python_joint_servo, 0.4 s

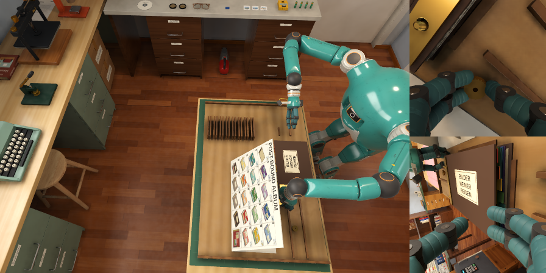R joints 91 72 -56 125 -87 33 -5, 476 3 913, 20 84 -51, -14 -49 -86, 20, tips 0 -19 145, 12 18 147, -12 18 146. L joints 127 67 -108 65 -66 76 134, 640 340 827, 0 0 -100, -42 91 0, 12, tips 0 15 145, 12 -13 146, -12 -16 146. Torso joints 346. Base. Camera 1051 547 2002, -10 -47 -88, -98 21 0
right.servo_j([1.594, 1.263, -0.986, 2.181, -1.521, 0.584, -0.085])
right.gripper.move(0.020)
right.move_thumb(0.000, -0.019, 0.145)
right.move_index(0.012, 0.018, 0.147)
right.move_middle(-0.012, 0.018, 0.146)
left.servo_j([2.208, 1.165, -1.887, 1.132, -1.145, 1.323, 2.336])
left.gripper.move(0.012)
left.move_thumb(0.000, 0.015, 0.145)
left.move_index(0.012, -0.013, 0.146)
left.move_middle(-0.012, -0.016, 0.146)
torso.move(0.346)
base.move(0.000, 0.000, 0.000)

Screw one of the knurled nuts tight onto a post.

right.move_thumb(0.000, -0.018, 0.145)
left.servo_j([2.231, 1.172, -1.881, 1.130, -1.144, 1.352, 2.335])
left.gripper.move(0.000)
left.move_thumb(0.000, -0.006, 0.135)
left.move_index(0.012, 0.003, 0.139)
left.move_middle(-0.012, 0.003, 0.139)
